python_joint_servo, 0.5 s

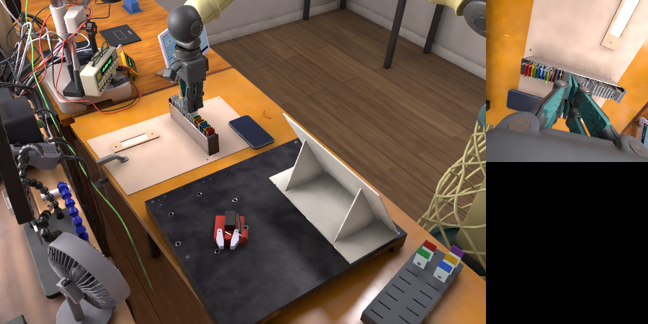R joints 148 75 14 95 -79 -71 12, 631 -696 118, 0 0 -100, -5 -100 0, 0. Torso joints 605. Base. Camera 1157 195 824, -46 -59 -67, -78 62 -1
arm.servo_j([2.579, 1.313, 0.252, 1.650, -1.371, -1.238, 0.204])
arm.gripper.move(0.000)
torso.move(0.605)
base.move(0.000, 0.000, 0.000)

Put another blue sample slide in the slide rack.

arm.servo_j([2.539, 1.306, 0.249, 1.645, -1.368, -1.193, 0.202])
